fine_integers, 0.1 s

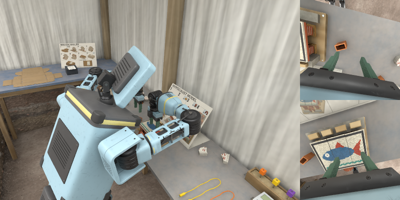R 434 1 971, 0 0 -100, -19 -98 0, 64. L 488 250 957, 0 0 -100, 19 98 0, 65. Base. Camera -278 -779 1738, 57 67 -48, 77 -63 4
43449,82,97136,31249,-2964,-16,6450,48842,24974,95726,2975,31251,-42,6450,0,0,0

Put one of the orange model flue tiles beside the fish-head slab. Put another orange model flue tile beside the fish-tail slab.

43447,118,97140,31244,-2963,-10,6450,48819,24981,95731,2976,31251,-50,6450,-1,1695,-63
